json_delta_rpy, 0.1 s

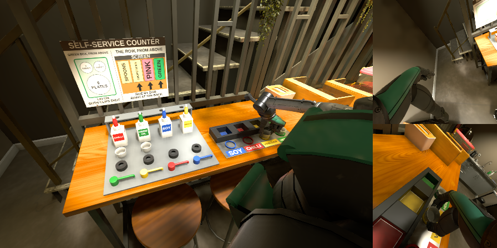R 217 -760 34, 0 1 -100, -37 -93 -1, 35, tips 16 21 124, 24 72 125, 7 71 125, -11 43 56, -22 42 51. L 325 375 537, 0 0 -100, -100 0 0, 96, tips 15 12 123, 21 -106 124, 4 -106 125, -13 -107 122, -28 -104 102. Base. Head -45 36. Camera 67 -62 525, 57 -57 -59, -71 -71 1

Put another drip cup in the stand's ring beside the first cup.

{"right": {"grip": 0.22, "thumb": {"thumb_x": -0.5, "thumb_y": -4.1, "thumb_z": 1.0}, "index": {"index_x": 0.2, "index_y": 2.8, "index_z": 0.6}, "middle": {"middle_x": 0.1, "middle_y": 2.9, "middle_z": 1.1}}}
